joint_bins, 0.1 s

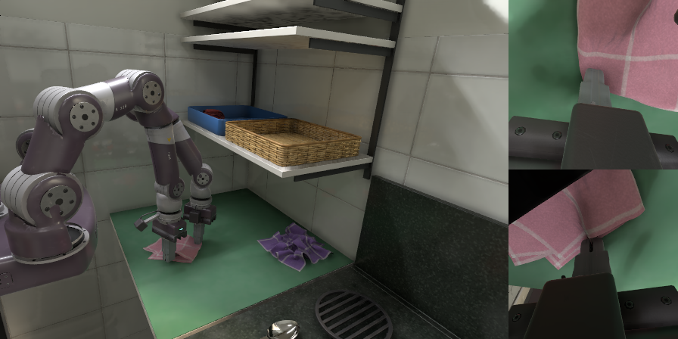R joints -25 25 40 105 2 13 -1, 330 -63 858, -5 -1 -100, 40 -91 -1, 2. L joints -26 44 29 75 5 35 -117, 445 -12 855, -7 -3 -100, -66 75 3, 0. Torso joints 739. Base. Camera 100 -836 1415, 53 79 -33, 84 -54 6

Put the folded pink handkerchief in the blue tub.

128 127 128 128 128 128 128 13 128 128 128 128 128 128 128 0 128 128 128 128
